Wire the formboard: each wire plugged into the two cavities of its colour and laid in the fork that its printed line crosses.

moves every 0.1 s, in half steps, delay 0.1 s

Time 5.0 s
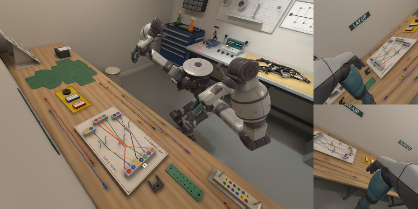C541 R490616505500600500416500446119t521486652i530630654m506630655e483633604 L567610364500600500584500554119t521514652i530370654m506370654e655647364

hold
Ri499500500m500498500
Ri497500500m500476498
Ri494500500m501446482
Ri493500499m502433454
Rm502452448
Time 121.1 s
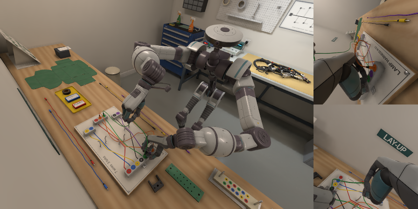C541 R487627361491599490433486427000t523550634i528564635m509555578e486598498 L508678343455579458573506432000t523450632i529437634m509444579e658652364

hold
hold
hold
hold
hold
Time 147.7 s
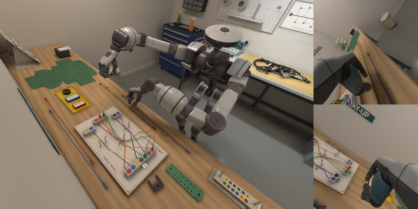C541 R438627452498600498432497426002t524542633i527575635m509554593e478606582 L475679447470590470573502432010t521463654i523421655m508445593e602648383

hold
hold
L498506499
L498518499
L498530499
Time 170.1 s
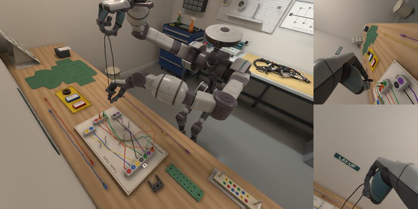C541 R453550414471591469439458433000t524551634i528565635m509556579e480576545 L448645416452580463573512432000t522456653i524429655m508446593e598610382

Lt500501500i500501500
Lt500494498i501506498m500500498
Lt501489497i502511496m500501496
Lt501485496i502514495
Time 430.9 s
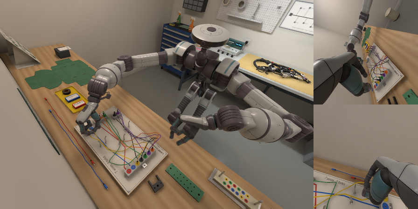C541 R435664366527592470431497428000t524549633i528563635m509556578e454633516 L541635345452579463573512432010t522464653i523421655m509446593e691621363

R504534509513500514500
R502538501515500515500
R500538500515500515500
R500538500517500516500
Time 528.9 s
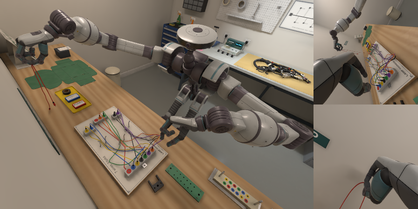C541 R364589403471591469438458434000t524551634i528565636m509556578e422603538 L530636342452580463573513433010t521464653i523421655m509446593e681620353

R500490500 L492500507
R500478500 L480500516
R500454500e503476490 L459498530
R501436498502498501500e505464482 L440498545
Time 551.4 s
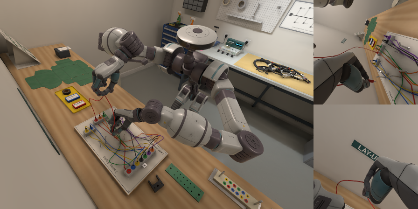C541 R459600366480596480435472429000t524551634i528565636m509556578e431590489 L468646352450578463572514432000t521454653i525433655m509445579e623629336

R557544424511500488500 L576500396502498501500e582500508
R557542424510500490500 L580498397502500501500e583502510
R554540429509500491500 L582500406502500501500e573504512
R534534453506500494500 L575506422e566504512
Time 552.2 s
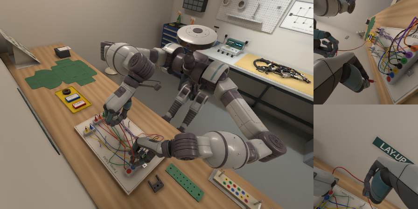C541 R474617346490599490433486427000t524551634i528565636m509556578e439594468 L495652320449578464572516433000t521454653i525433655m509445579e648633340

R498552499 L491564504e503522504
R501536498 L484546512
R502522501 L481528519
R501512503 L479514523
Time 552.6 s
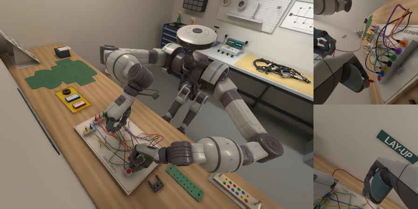C541 R474626345490599490433486427000t524551634i528565636m509556578e438599468 L493664321449578464572516433000t521454653i525433655m509445579e647636340

R499508502 L482510520
L489504512
R501502498
hold
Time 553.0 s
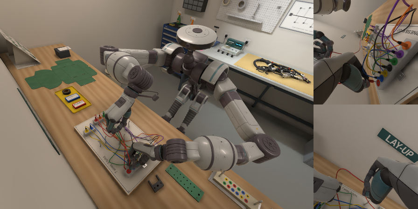C541 R474628346490599490433486427000t524551634i528565636m509556578e438599469 L490665325449578463572516433000t521454653i525433655m509445579e645637340

hold
hold
hold
L504506497
L509512496
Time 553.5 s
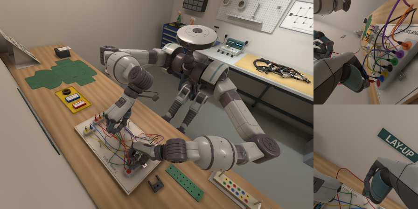C541 R474628346490599490433486427000t524551634i528565636m509556578e438599469 L490665325449578463572516433000t521454653i525433655m509445579e645637340

L505512496
L497508496
L492506498
L492506498
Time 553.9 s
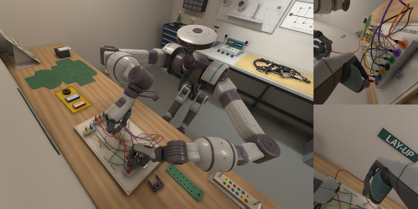C541 R474628346490599490433486427000t524551634i528565636m509556578e438599469 L491668324449578464572516433000t521454653i525433655m509445579e645638340

L492504498
L494504499
L498504499
L503504499
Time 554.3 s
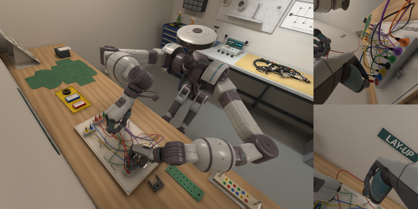C541 R474628346490599490433486427000t524551634i528565636m509556578e438599469 L489669324449578464572516433000t521454653i525433655m509445579e644639340

L504504500
L504504500
L504502500
R500500500
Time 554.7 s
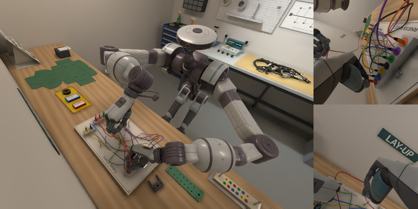C541 R474628346490599490433486427000t524551634i528565636m509556578e438599469 L490669324449578463572516433000t521454653i525433655m509445579e645639340

hold
hold
hold
L501506498501500503500
L501512498t502483494i502517493m500499499
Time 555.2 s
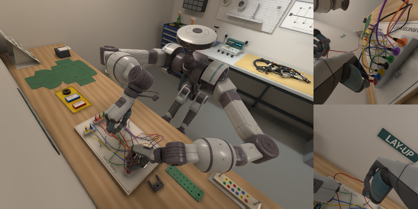C541 R474628346490599490433486427000t524551634i528565636m509556578e438599469 L490669324449578464572516433000t521454653i525433655m509445579e645639341

L502514496503500504500
L499518497504500502500
L500520496504500502500e504504502
L500522496504500502500
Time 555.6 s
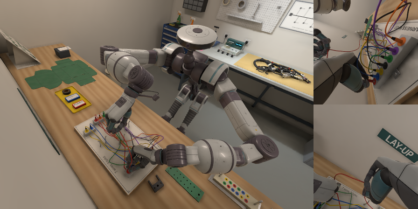C541 R474628346490599490433486427000t524551634i528565636m509556578e438599469 L490671324447577465572519433000t519453653i525432655m509444579e646641341

L503522495504500502500
L502526496504500502500
hold
hold
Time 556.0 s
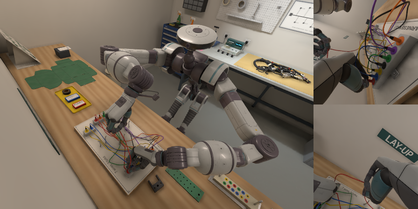C541 R474627346490599490433486427000t524551634i528565636m509556578e438599469 L490672324445576466571522433000t518452652i524431655m509444579e647642342

hold
hold
L500510496
L501502494
L501502494
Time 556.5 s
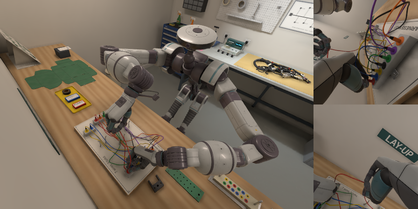C541 R474628346490599490433486427000t524551634i528565636m509556578e438599469 L490671323445577467571522433000t519452652i524432655m509444579e647641341

hold
L504508497
L504512497
L504516497502500501500
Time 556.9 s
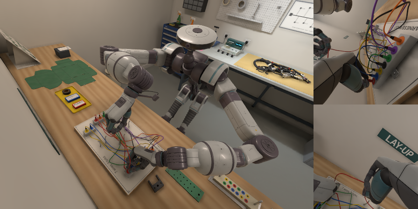C541 R474628346490599490433486427000t524551634i528565636m509556578e438599469 L490671323445576467571522433000t519452652i524431655m509444579e647641341

L502520496
L502524496
L502528496
hold
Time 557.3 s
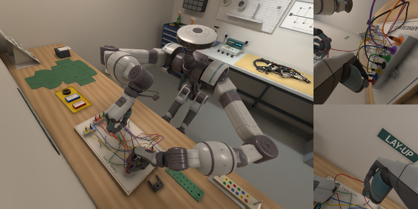C541 R474627346490599490433486427000t524551634i528565636m509556578e438599469 L491672324444576467571524433000t518451652i524431655m509444579e647642342

L501528494
hold
hold
hold
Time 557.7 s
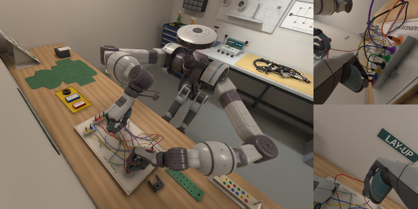C541 R474627346490599490433486427000t524551634i528565636m509556578e438599469 L491672324443576467571524433000t518451652i524430655m509444579e647643342

L501510494
L501498494
L501498494
hold
L504504497
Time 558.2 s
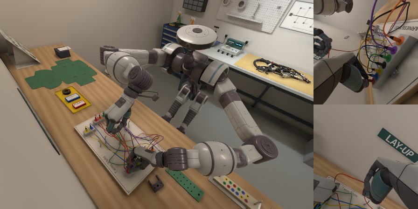C541 R474628346490599490433486427000t524551634i528565636m509556578e438599469 L490671323444577468571523433000t519451652i524431655m509444579e647642342

L504510497500498500500e504496500
L504514497e504496500
L503518495
L503522495
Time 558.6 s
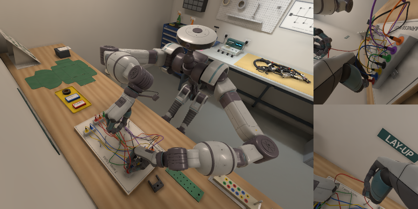C541 R474628346490599490433486427000t524551634i528565636m509556578e438599469 L491672323444576467571524434000t519451652i524431655m509444579e647642342

L503524495
L503524495
hold
hold
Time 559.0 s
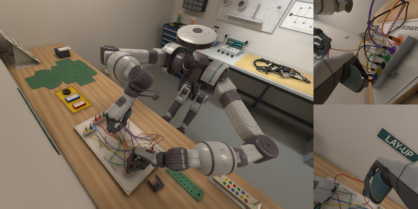C541 R474627346490599490433486427000t524551634i528565636m509556578e438599469 L491672323444576467571524434000t518450652i524430656m509444579e648642342

L501510494
L499500493
L498498492
L499500493
L503506495
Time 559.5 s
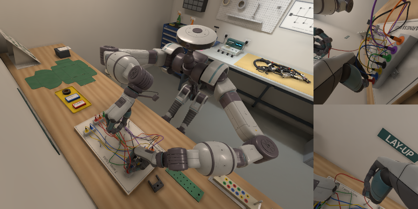C541 R474628346490599490433486427000t524551634i528565636m509556578e438599469 L490671323444577468571524434000t519451652i524430655m509444579e647642342

L503512495500500500500
L503516495
L503520495
L501524494
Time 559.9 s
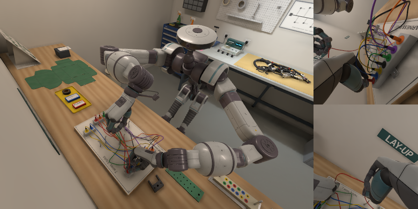C541 R474627346490599490433486427000t524551634i528565636m509556578e438599469 L490672323444576468571524434000t519451652i524430656m509444579e647643342

L501528494501500498500
hold
hold
hold
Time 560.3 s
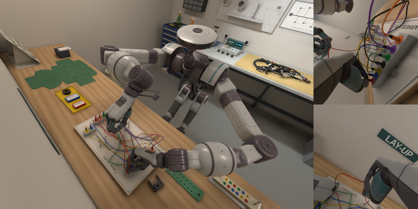C541 R474627346490599490433486427000t524551634i528565636m509556578e438599469 L490672323443576468571525434000t518450652i524429656m509444579e647643342

L501514494
L501502494
L499500493
hold
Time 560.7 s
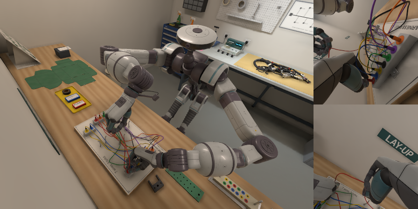C541 R474628346490599490433486427000t524551634i528565636m509556578e438599469 L490672323444576468571524434000t519450652i524430656m509444579e647643342

L501508494
L501514494e500498500
L501518494e502502501
L501522494e504504502
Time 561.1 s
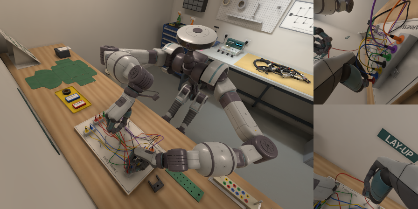C541 R474627346490599490433486427000t524551634i528565636m509556578e438599469 L490672323444576468571524434000t519450652i524430656m509444579e647642342

L501528494502500501500e504506502
L501530494e499508502
L501530494
hold
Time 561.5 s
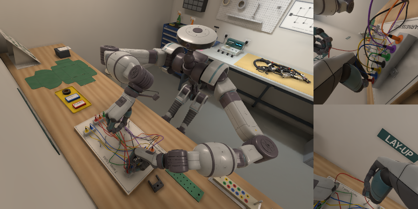C541 R474627346490599490433486427000t524551634i528565636m509556578e438599469 L490672323442575468570526434000t518450652i524429656m509444579e647643342

hold
L500522496t505489497i503518494m500501501
L500514496t504499499i501508497m500502504
L500506496t504510501i500496499m500500508
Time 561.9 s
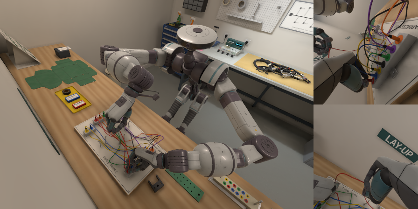C541 R474628346490599490433486427000t524551634i528565636m509556578e438599469 L490672323442575468570526434000t518450652i524429656m509445580e648643342

L502498496t503513501i499492499m500501508
L502492496t503513502i499491499
L502486501499500497500t500507501i499493500m500500503
L505480507498500490500t500502500i500498500m500500503
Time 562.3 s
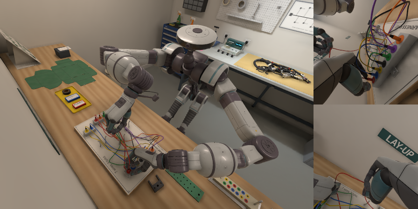C541 R474628346490599490433486427000t524551634i528565636m509556578e438599469 L491671322444576468571525434010t522464653i523420655m509446588e647642342

L507472513498500483500
L509460516497502476500m500500503
L512456520495502470500i500501500m500500503
L511462517496502473500e477454488
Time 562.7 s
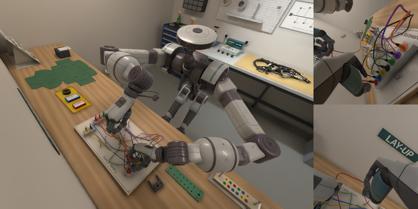C541 R474628346490599490433486427000t524551634i528565636m509556578e438599469 L493664325456583467573512433010t521463653i523420655m509446592e644635340

L509474514499502481500
L503488506
L502496501
hold
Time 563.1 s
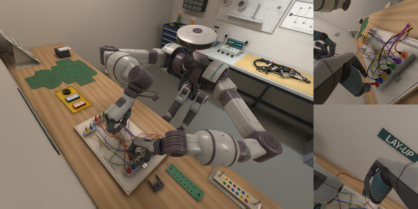C541 R474628346490599490433486427000t524551634i528565636m509556578e438599469 L495660327462586467573506432010t521463653i523420655m509446593e641630339

hold
hold
Lt500505502i499493502
Lt499520503i498476503
Lt500534502i498462500
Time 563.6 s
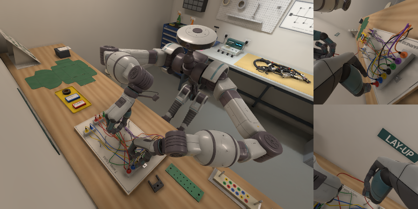C541 R474628346490599490433486427000t524551634i528565636m509556578e438599469 L495660327462586467573506432021t521470655i522411657m509446593e641630339

Lt500542498i499463497
Lt501532496i500473495
hold
hold
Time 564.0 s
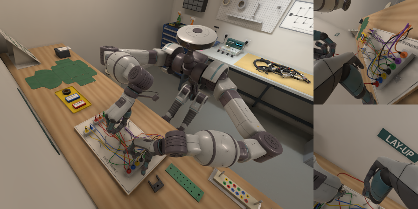C541 R474628346490599490433486427000t524551634i528565636m509556578e438599469 L495660327462586467573506432082t521512653i521373654m509446593e641630339

hold
Lt500499501i500502501
L498502499t500495501i500505501
Lt500492501i500509501
L498504499t500490501i500510501
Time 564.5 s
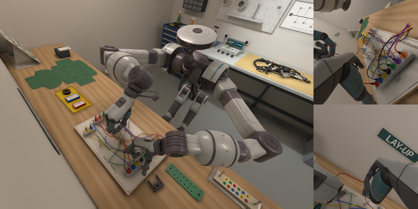C541 R474628346490599490433486427000t524551634i528565636m509556578e438599469 L495661327462586467573506432078t522510653i522377654m509446593e641631339

Lt500490500i500510500
L498502499t500490500i500510500
L498502499t500490500i500510500
L496502498t500490500i500510495
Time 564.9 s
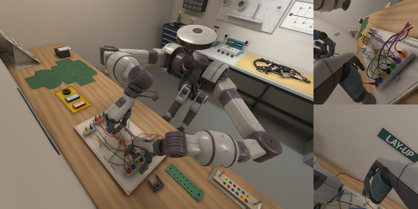C541 R474628346490599490433486427000t524551634i528565636m509556578e438599469 L494661327462586467573506432059t522497653i522390655m509446593e641631338

L498504499t500490495i501510489
L498502499t501489489i502510485
L499502497t502490485i503509485
L499502497t501493487i502509491
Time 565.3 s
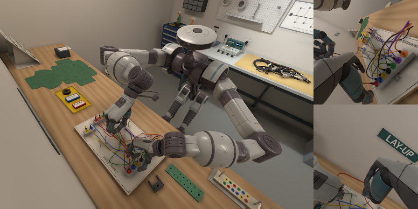C541 R474628346490599490433486427000t524551634i528565636m509556578e438599469 L494662327462586467573506432037t523483646i523405642m509446593e640631338

L498504499t501494490i502509496
Lt500492494i501510499
L498502499t500490497i500505500
L498502499t500491499i500505500
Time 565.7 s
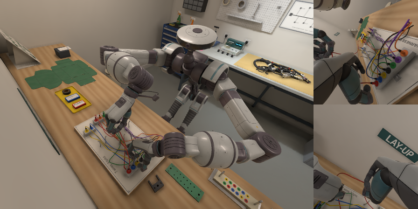C541 R474628346490599490433486427000t524551634i528565636m509556578e438599469 L494662326462586467573506432022t524473634i526417635m509446593e640631338

L498502499
L498502499t500499500
L498502499t500499500i500501500
L498504499t500498500
